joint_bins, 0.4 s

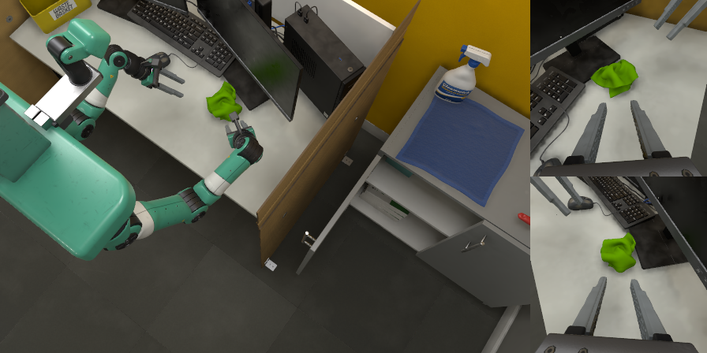R joints 15 28 91 -140 99 -57, 471 -164 867, 37 56 -74, 83 -56 0, 40. L joints 1 25 95 -146 93 -46, 471 69 868, 38 -55 -74, -83 -56 0, 40. Torso joints 224. Base. Camera 25 -615 2313, 24 18 -95, 60 -80 0

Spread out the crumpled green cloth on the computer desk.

128 128 128 128 128 128 128 128 128 128 128 128 128 128 123 128 128 128
